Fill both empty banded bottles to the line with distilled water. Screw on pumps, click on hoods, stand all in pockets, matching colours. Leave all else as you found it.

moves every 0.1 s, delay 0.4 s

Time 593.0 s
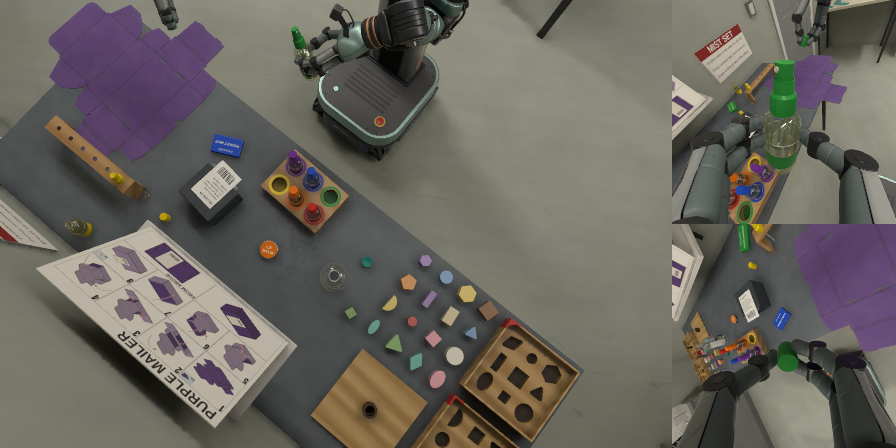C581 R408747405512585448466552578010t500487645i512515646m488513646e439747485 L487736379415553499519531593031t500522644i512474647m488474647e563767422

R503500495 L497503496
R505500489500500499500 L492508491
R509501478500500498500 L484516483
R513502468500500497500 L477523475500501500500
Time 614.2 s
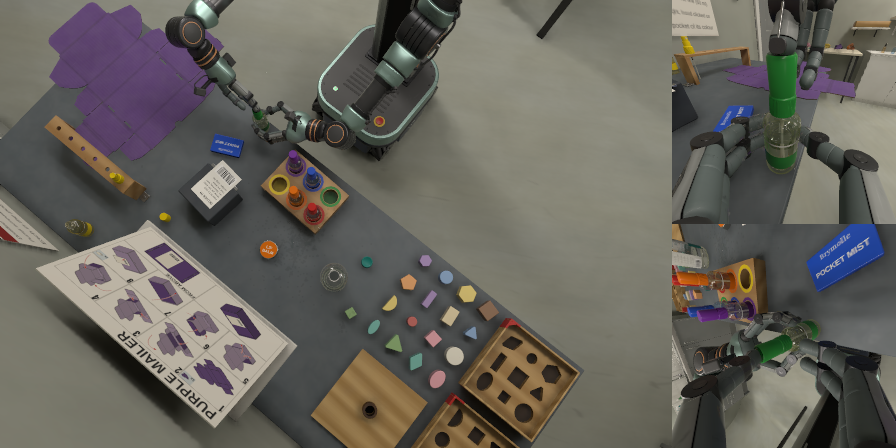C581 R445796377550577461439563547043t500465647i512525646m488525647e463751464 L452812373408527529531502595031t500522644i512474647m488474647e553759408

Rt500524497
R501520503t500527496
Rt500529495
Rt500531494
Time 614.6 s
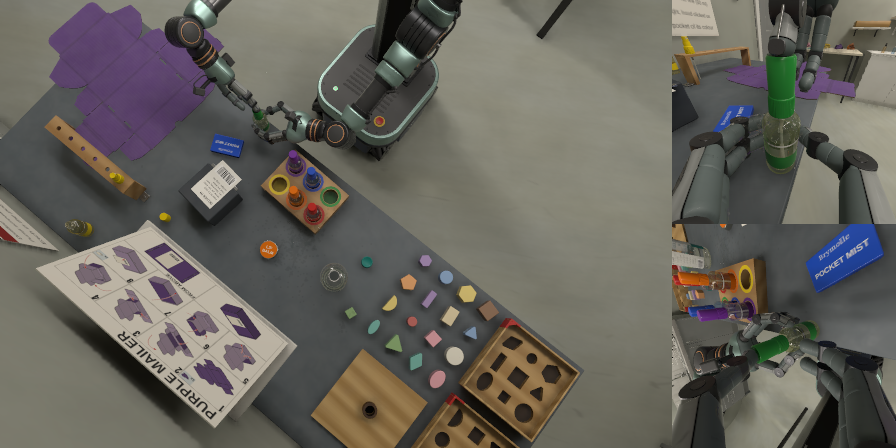C581 R444796377551576459439565546046t500462647i512525646m488525647e462751464 L452812373408528529531502595031t500521644i512473647m488474647e553759407

Rt500532493
Rt500534492
Rt500535492
R501518503t500534492
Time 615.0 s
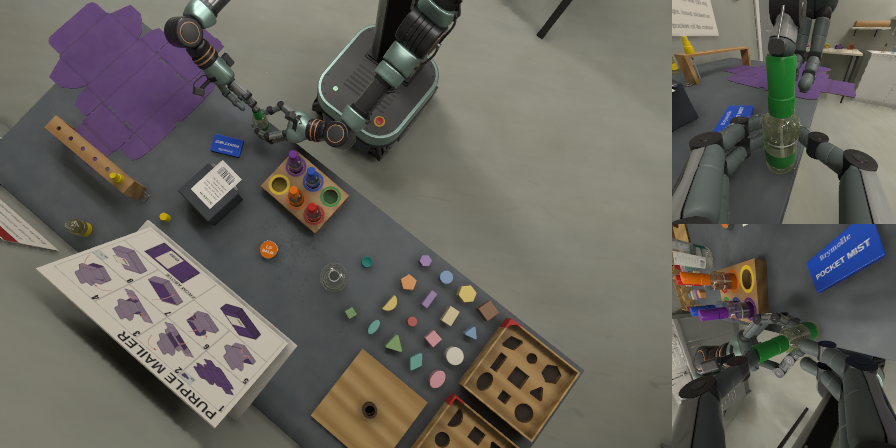C581 R444796377551575459440566545045t500463647i512525646m488525647e461751464 L452812373408528529531502595031t500521644i512473647m488473647e553759407

R502515503t500534491
R502510502
R503505501
R503500501t500528491
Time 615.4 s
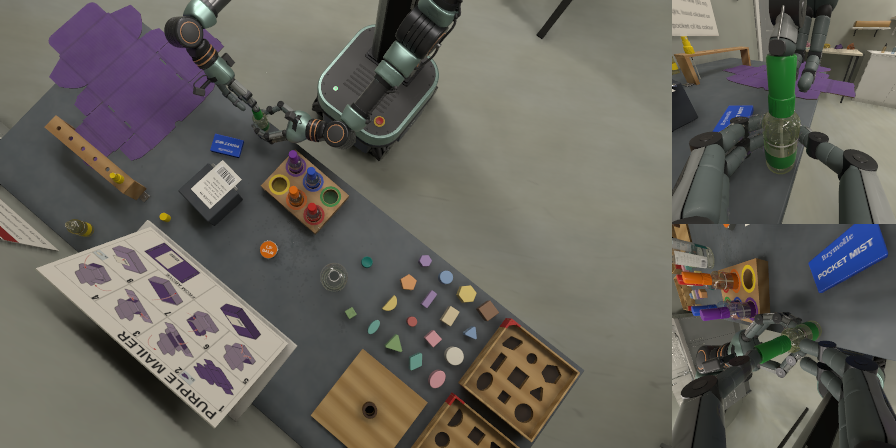C581 R445796377551575459440566545041t500467646i512525646m488525647e461751464 L452812373408527529531502595031t500521644i512473647m488473647e553759407

R503497500
R503495500t500518493
R503493500t500513494
R503494501t500505497
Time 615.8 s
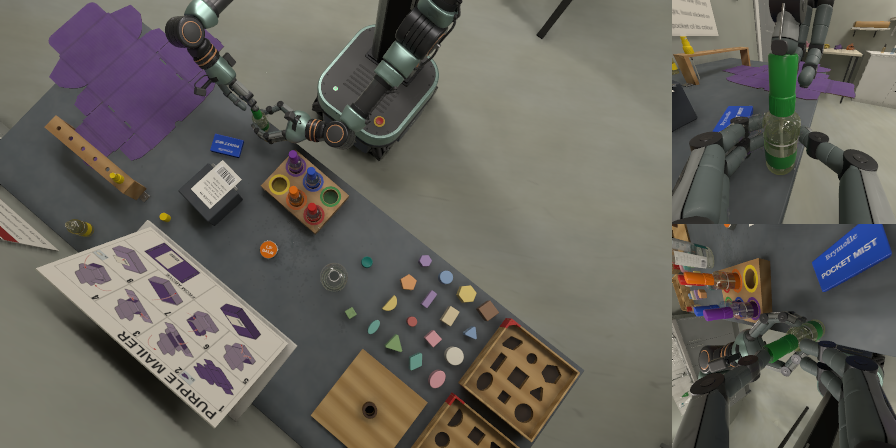C581 R446794376550577460439564547030t500478645i512525646m488525647e463751464 L451812373408527529531502595031t500522644i512474647m488474647e553759407

R503495500t500493502
R502497501t500482506
Rt500481506
Rt500486504
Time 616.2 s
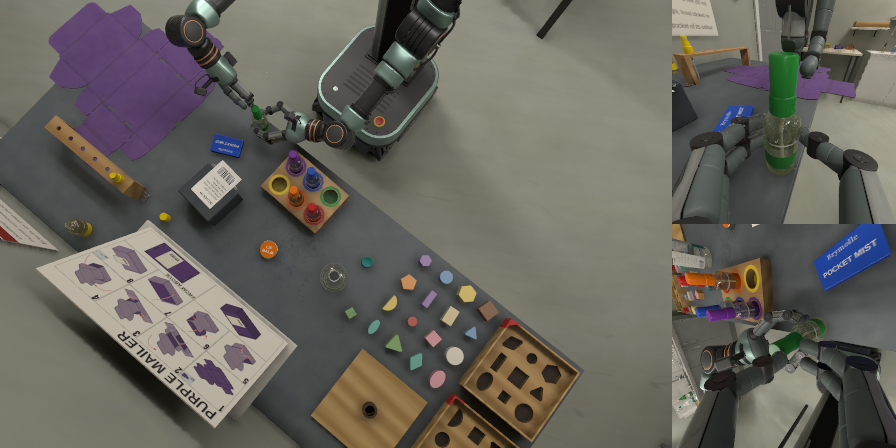C581 R447791375549579462439562549012t500496638i512525646m488525647e464751463 L452812373408528529531502595031t500522644i512474647m488474647e554760408

hold
hold
Rt500498501
hold
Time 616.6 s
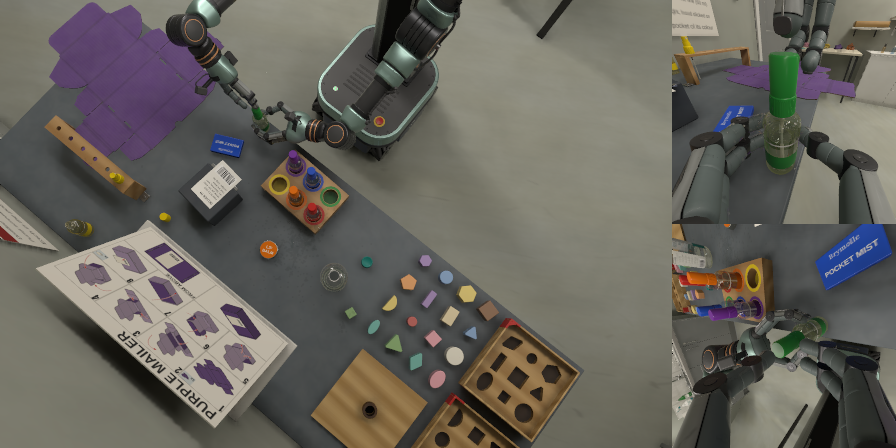C581 R447790375549579462438562549031t500477645i512525646m488525647e465751462 L452812373408527529531502595031t500522644i512474647m488474647e554760408

Rt500499500
R499495502
R498489503
R495478505 L501495501
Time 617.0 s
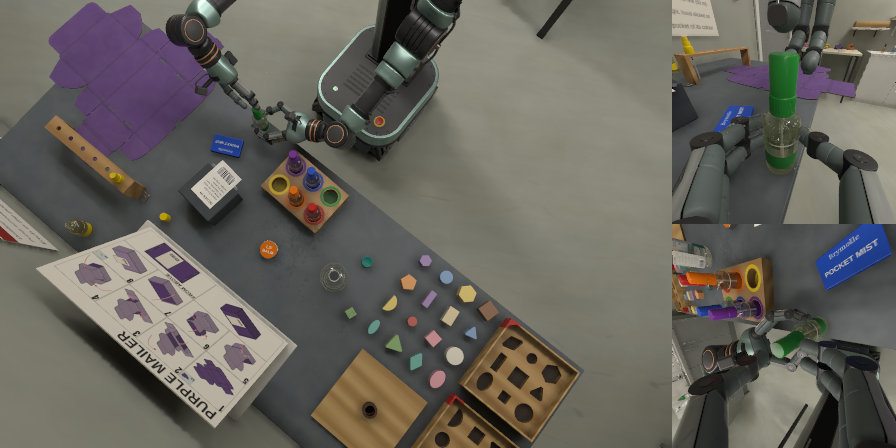C581 R447790375549579462438562549034t500474646i512525646m488525647e465751462 L452812373408527529531502595031t500522644i512474647m488474647e554760408

R492467508498499501500t500498500i500502500m500502500 L501489501
R492469509494497503500t500490500i500510500m500510500 L508482501500499501500
R495481509489494505500 L518476502500498502500
R499494508485492506500 L535479501501497502500
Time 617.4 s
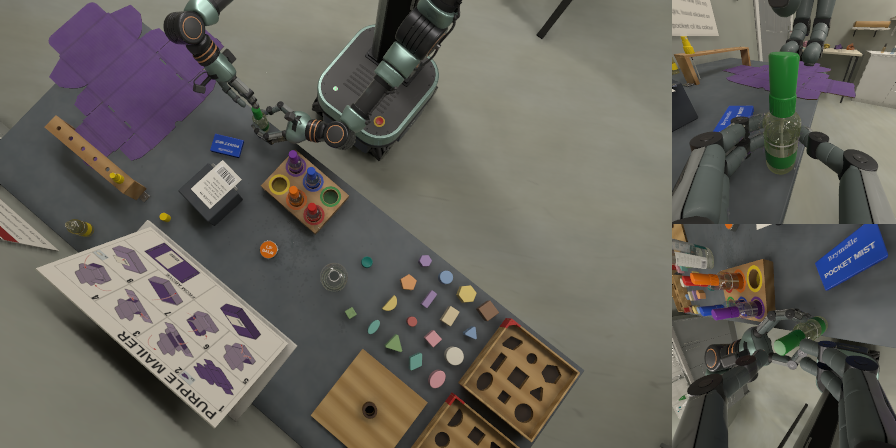C581 R446786376549579462438561549034t500474645i512525646m488525647e464751463 L452812373408527529531502595031t500522644i512474647m488474647e554760408

R501499507484491506500 L547485500501495502500
R501502506484491507500m500501500 L555492494501494502500
R501502505485492507500 L554494487501494502500
R501503505485492507500 L550495477500494501500
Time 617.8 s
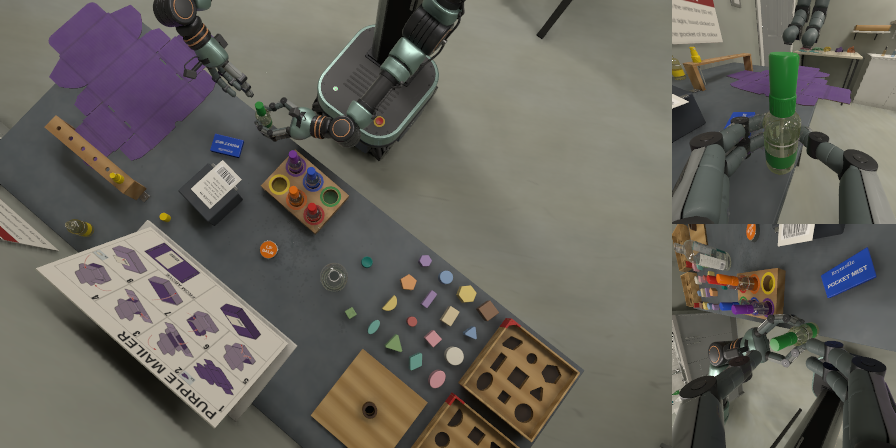C581 R443778379547576455432563536052t500465645i512534646m488534647e463754467 L458804373407526527528502596031t500522644i512474647m488474647e562765415

R501502506485492507500 L545495470500494500500
R501502506485492507500 L541494464500495500500
R501502507484493508500 L539494462500495500500
R502502507484493508500 L536493460500494500500
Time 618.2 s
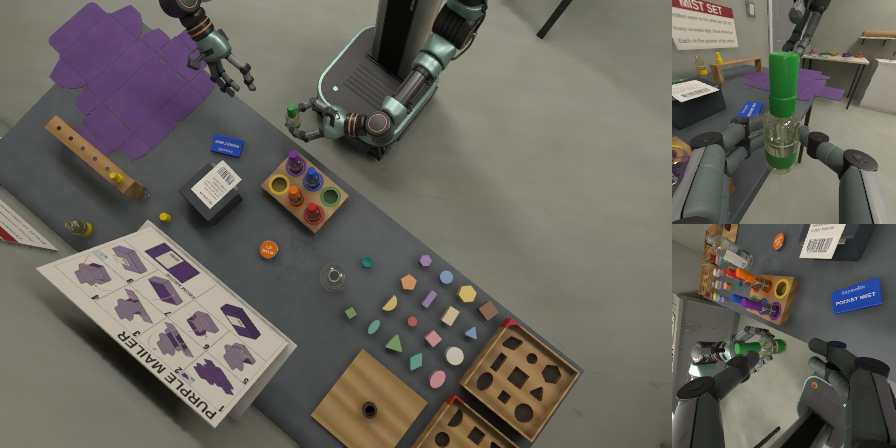C581 R443779381546569445422562513054t500464645i512535646m488535647e464758474 L480801368405524519520501598031t500522644i512474647m488474647e582769419

R502502507485493507500 L533493458500494500500
R502501507485492507500 L527492453499494499500
R502501507485493508500 L519494451499493499500
R502501507484493508500 L507497451499493499500
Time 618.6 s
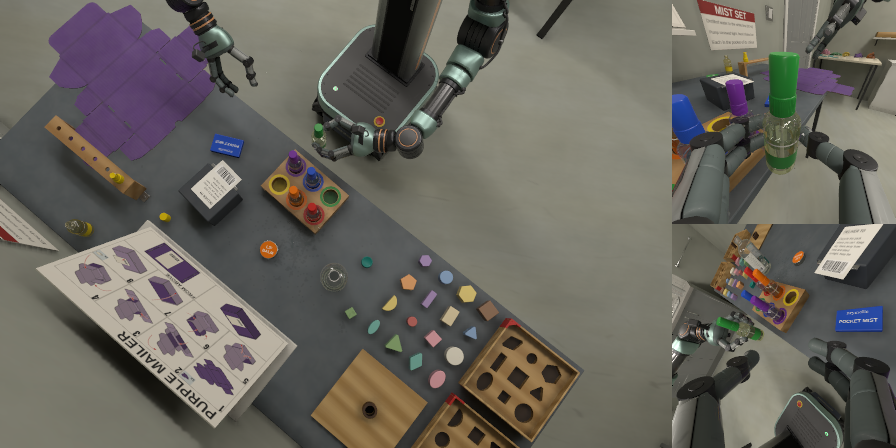C581 R444780383545561435416553491054t500464645i512535646m488535647e465762482 L497799352404525512512501599031t500522644i512474647m488474647e595766410

R502502508484493508500 L494501457500493499500
R502501508485493508500 L488501468500494499500
R502501509485494508500 L488501480500496499500
R503501509484494508500 L494501491499498499500
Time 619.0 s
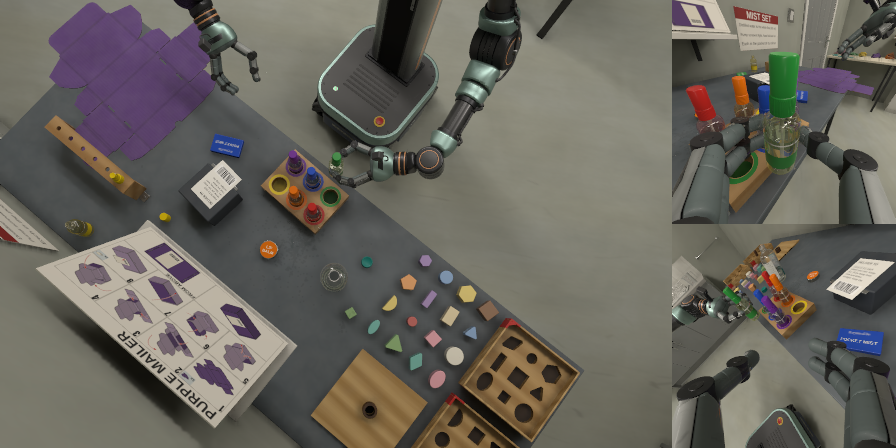C581 R444780385546551428413540472054t500464645i512535646m488535647e466764489 L505797332403526503503502600031t500522644i512474647m488474647e596761399

R504501509484494508500
R503500508485494508500 L500499501
R502500507486495508500 L500499501500499500500
R501501506489496506500 L500499501
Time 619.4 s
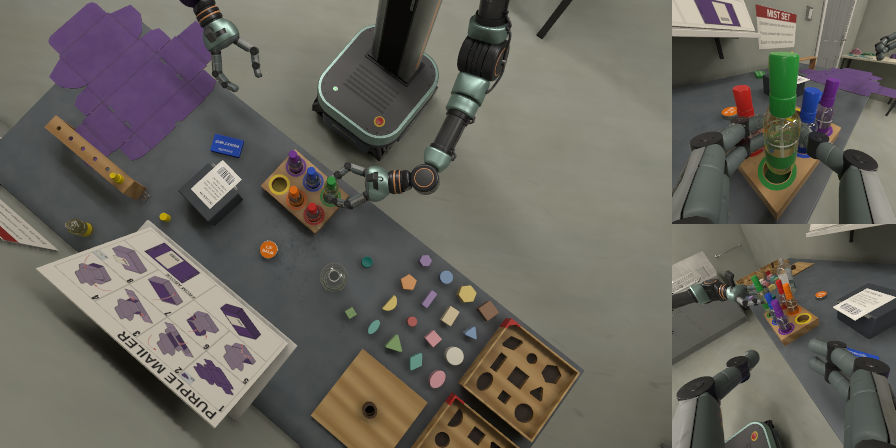C581 R445781388548540422412522457054t500464645i512535646m488535647e467766495 L501798321404527497498502600031t500522644i512474647m488474647e589758392

R501500504493498504500
R500499503496499502500
hold
hold
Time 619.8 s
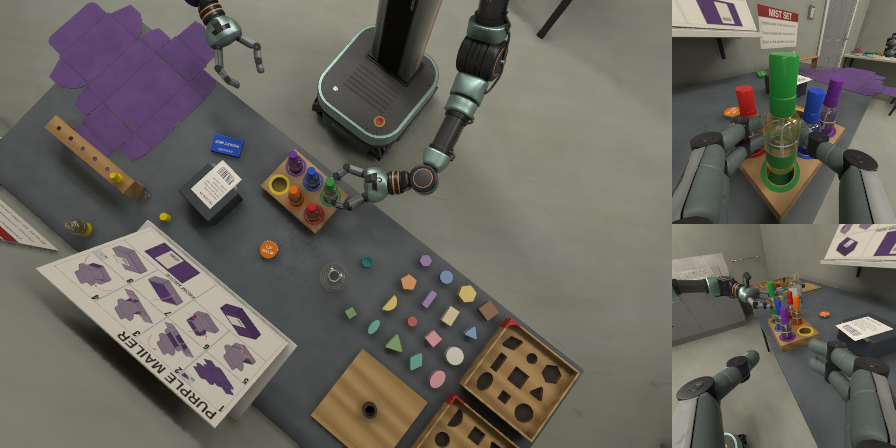C581 R446781390550530419415504448054t500464645i512535646m488535647e467767500 L501799321404527496497502600031t500522644i512474647m488474647e589759392

R501499501
hold
hold
hold
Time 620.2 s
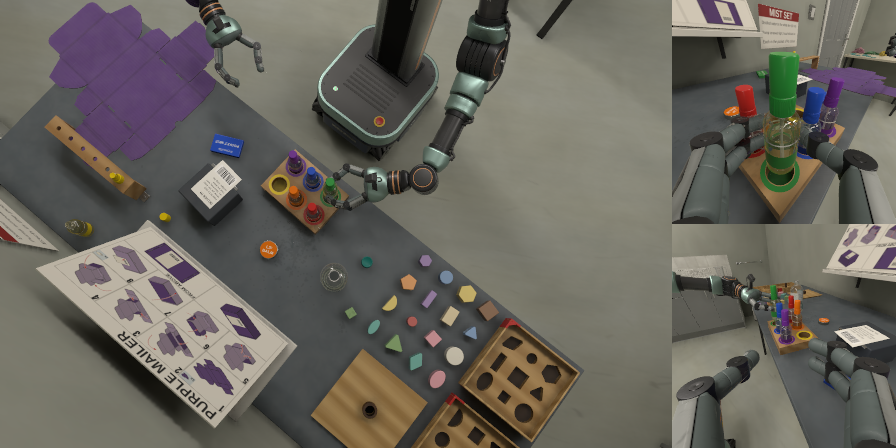C581 R446781391551528418415500447054t500464645i512535646m488535647e467767500 L501799321404527496497502600031t500522644i512474647m488474647e589759393

hold
hold
hold
hold
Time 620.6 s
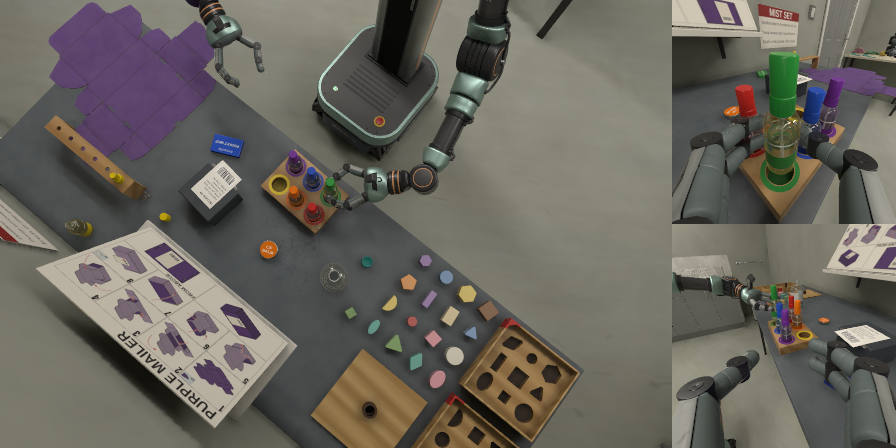C581 R446781391551528418415500447054t500464645i512535646m488535647e467767500 L501799321404527496497502600031t500522644i512474647m488474647e589759393

hold
hold
hold
hold
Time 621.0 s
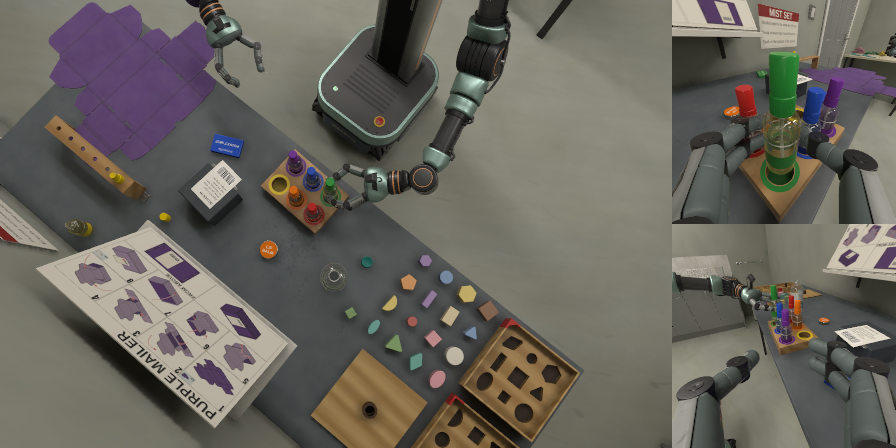C581 R446781391551528418415500447054t500464645i512535646m488535647e467767500 L501799321404527496497502600031t500522644i512474647m488474647e589759393

hold
hold
hold
hold
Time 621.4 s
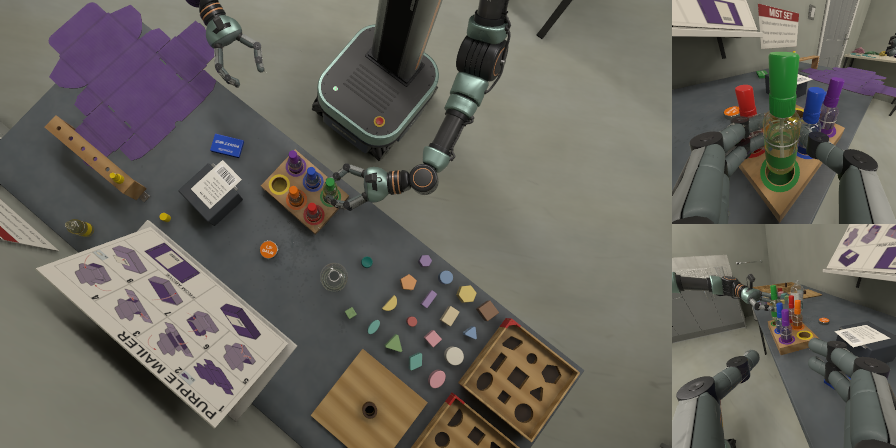C581 R446781391551528418415500447054t500464645i512535646m488535647e467767500 L501799321404527496497502600031t500522644i512474647m488474647e589759393

L500500501
L501502501
L501504501
L501505501
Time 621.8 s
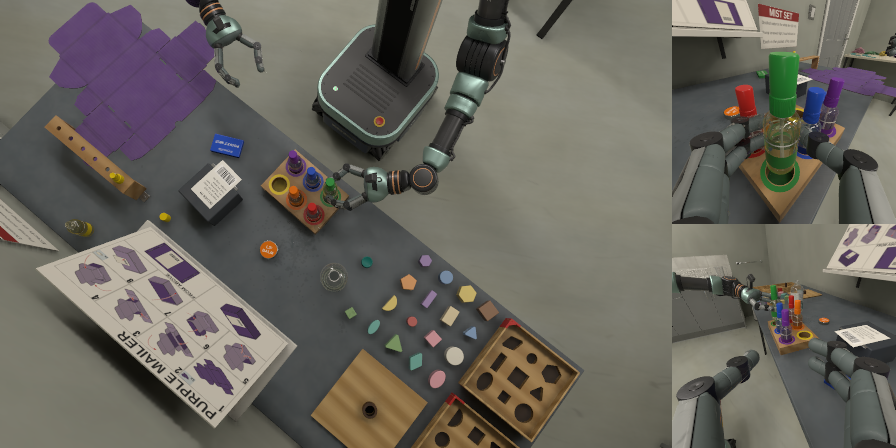C581 R446781391551528418415500447054t500464645i512535646m488535647e467767500 L501799321404527496497502600031t500522644i512474647m488474647e589759393

L500505501
L501505501
L501504501
L501504501
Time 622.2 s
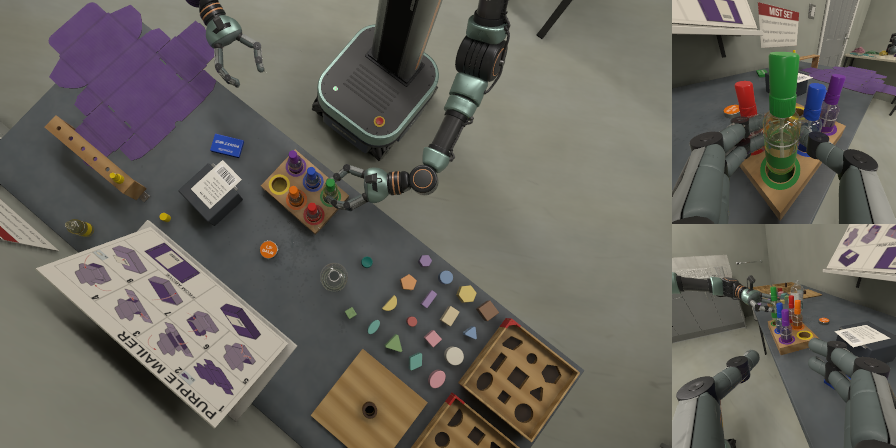C581 R446781391551528418415500447054t500464645i512535646m488535647e467767500 L501800321404527496497502600031t500522644i512474647m488474647e588758392

L500504501
L500505501
L501505501
L501505501
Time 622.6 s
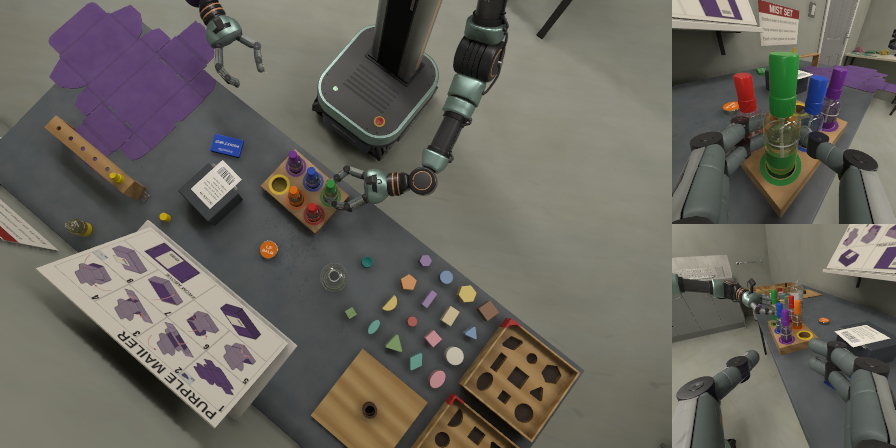C581 R446781391551528418415500447054t500464645i512535646m488535647e467767500 L501803321404527496497502600031t500522644i512474647m488474647e587758392

L500505501
L500504502
L500504501
L501504501
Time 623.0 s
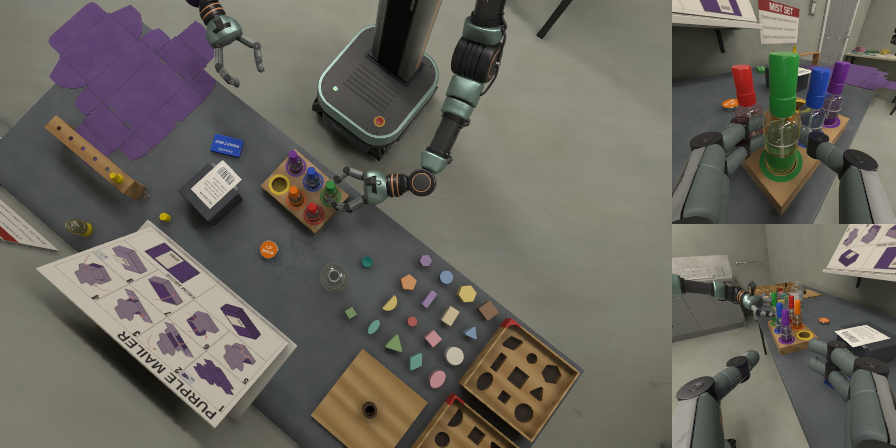C581 R446781391551528418415500447054t500464645i512535646m488535647e467767500 L501806321404527496497502600031t500522644i512474647m488474647e585758391

L500504501
L500505502
L500505501
L501505501
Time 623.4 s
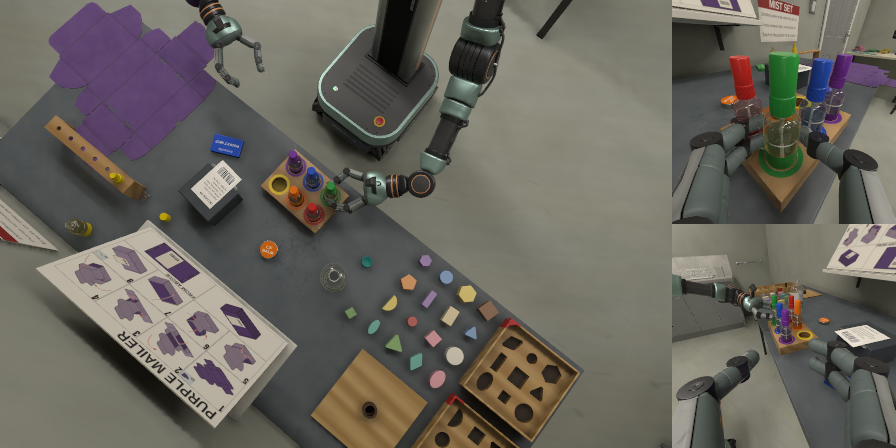C581 R446781391551528418415500447054t500464645i512535646m488535647e467767500 L501808321404527496497502600031t500522644i512474647m488474647e583757390

L501504501
L501498501
hold
hold
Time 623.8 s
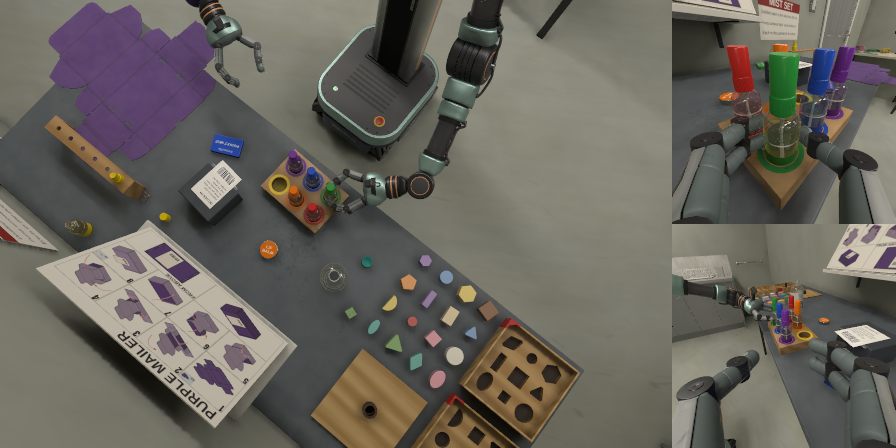C581 R446781391551528418415500447054t500464645i512535646m488535647e467767500 L501810321404527496497502600031t500522644i512474647m488474647e581756389

L500499501
hold
hold
hold
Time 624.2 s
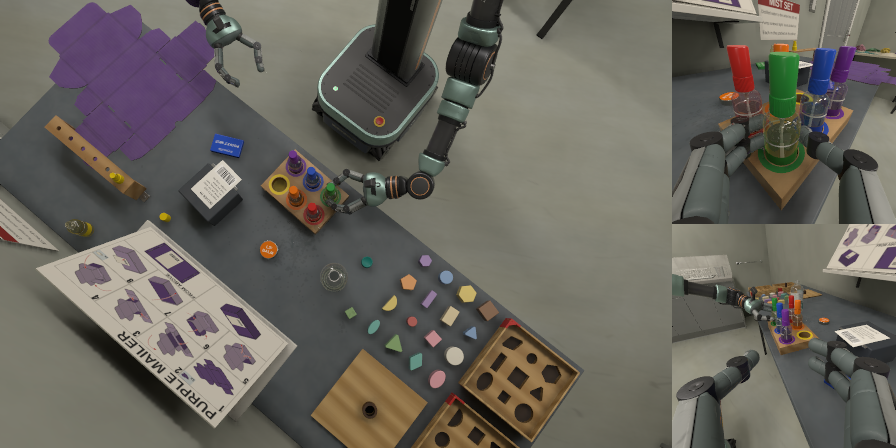C581 R446781391551528418415501447054t500464645i512535646m488535647e467767500 L501810321404527496497502600031t500522644i512474647m488474647e582756389

hold
hold
hold
hold
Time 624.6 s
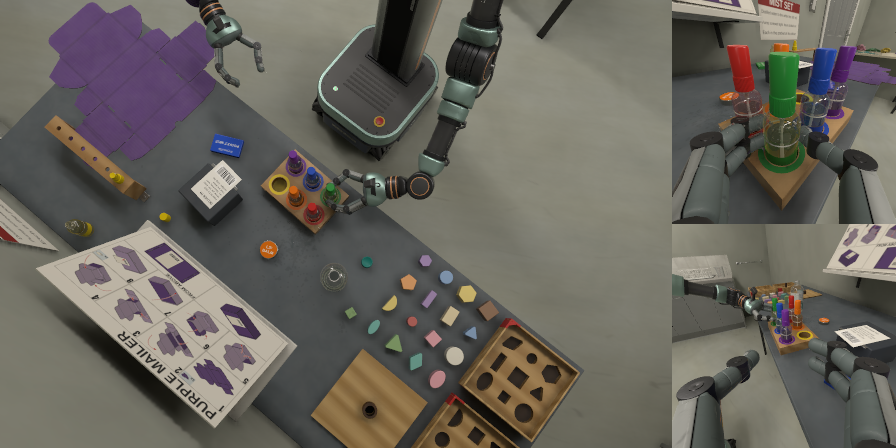C581 R446781391551528418415500447054t500464645i512535646m488535647e467767500 L501810321404527496497502600031t500522644i512474647m488474647e582756389

hold
hold
L501499502m500527490
Lt500475489i500523492m500524491
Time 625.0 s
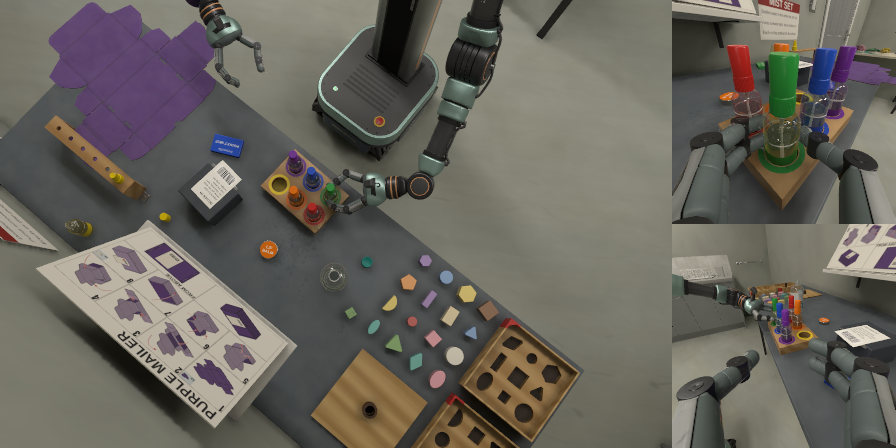C581 R446781391551528418415500447054t500464645i512535646m488535647e467767500 L501810321404527496497502600031t500522644i512474647m488474647e582756389

R501499501 Lt500490496i500511496m500512496
Lt500505501i500499499m500499499
Lt500510502i500495500m500495500
Lt500510501i500494500m500494500
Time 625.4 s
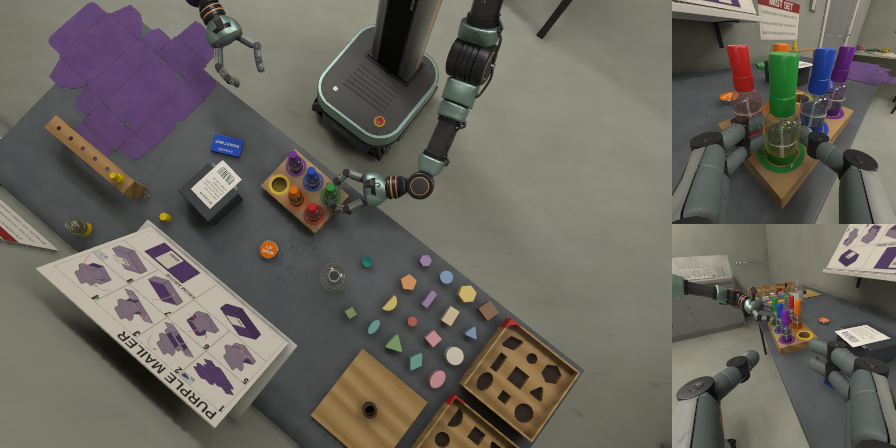C581 R446781391551528418415500447054t500464645i512535646m488535647e467767500 L501810321404527496497502600031t500522644i512474647m488474647e582756389

L501497501
L504493501t500502500i500498500m500498500
L509488501
L516480501t500499500i500501500m500501500
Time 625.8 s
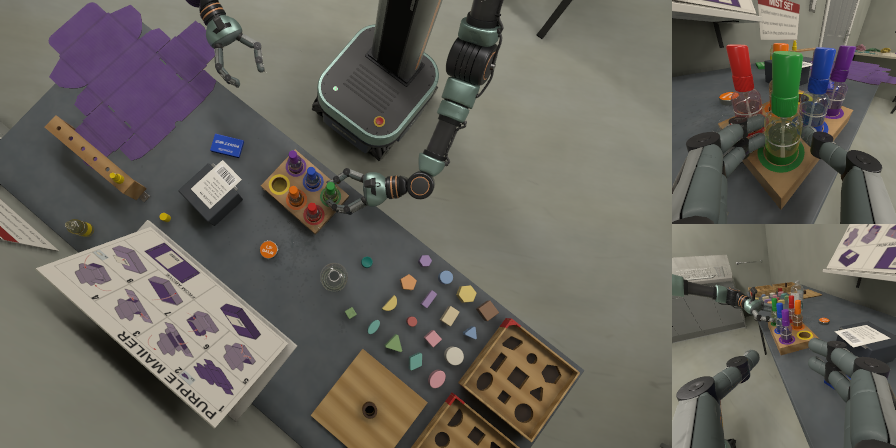C581 R446781391551528418415500447054t500464645i512535646m488535647e467767500 L501810321404527496497502600043t500531646i512470646m488470647e582756389

L521472501500501499500t500496500i500504500m500504500
L527463502500502496500t500495500i500505500m500505500
L529457504499504493500t500495500i500505500m500505500
L528457507498505488500i500502500m500502500
